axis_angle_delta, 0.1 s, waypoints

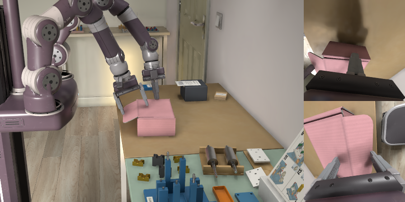R 378 20 79, 33 1 -94, -94 -2 -33, 93. L 480 120 86, 13 -27 -95, 99 1 13, 0. Base. Camera 302 -1457 646, 9 93 -34, 100 -10 1

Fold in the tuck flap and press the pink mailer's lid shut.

right position: -1.2 -0.1 -0.1; rotation: 0.61 0.16 -0.77 0.2; gripper: 9.4
left position: -0.3 -0.2 -1.4; rotation: 0.70 0.71 0.05 1.1
base: 0.0 0.0 0.0
